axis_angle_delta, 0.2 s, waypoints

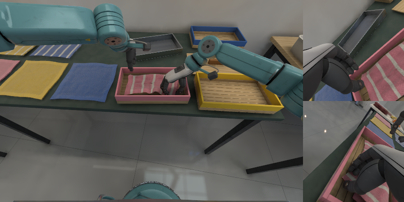R 530 -90 33, -15 0 -99, 4 100 -1, 24, tips 15 27 124, 21 66 125, 4 66 125. L 603 80 128, 0 0 -100, -100 1 0, 26, tips 15 -26 124, 21 -67 125, 4 -67 125. Base. Head 0 55. Camera 184 0 469, 57 0 -82, 0 -100 0

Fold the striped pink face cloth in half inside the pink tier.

right position: -0.1 0.0 -0.3; gripper: 2.4; thumb: 0.0 0.0 0.0; index: 0.0 0.0 0.0; middle: 0.0 0.0 0.0
left position: 0.0 0.0 0.0; gripper: 2.6; thumb: 0.0 0.1 0.0; index: 0.0 -0.1 0.0; middle: 0.0 0.0 0.0
